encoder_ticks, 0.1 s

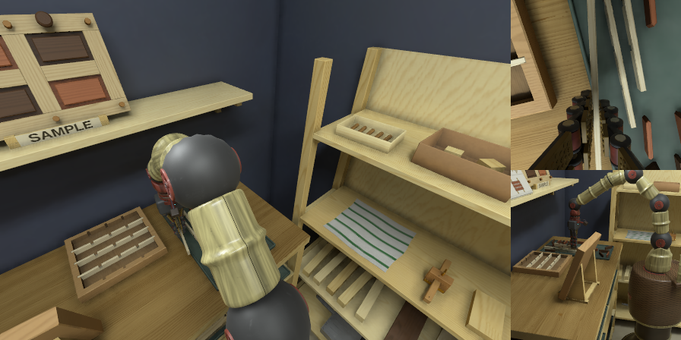R joints 27 9 27 89 -1 54 6, 534 -258 84, -1 -1 -100, -53 -85 1, 7. Torso joints 123. Base. Camera 18 111 771, 39 -71 -59, -88 -48 0
2353,2155,2353,3066,2037,2664,2115,7,123,0,0,2048

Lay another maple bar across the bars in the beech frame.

2288,2184,2344,3032,2048,2671,2145,0,123,0,0,2048
